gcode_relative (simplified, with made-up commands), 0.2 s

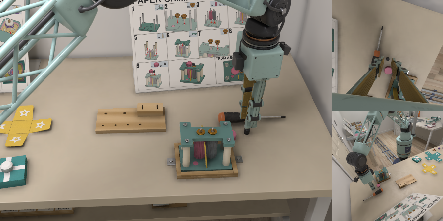R 628 -781 64, 0 0 -100, -99 -13 0, 29. Base. Camera -322 -510 869, 77 -3 -63, -5 -100 0

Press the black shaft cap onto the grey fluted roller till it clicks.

G91 G1 X0.1 Y-0.2 Z-21.5
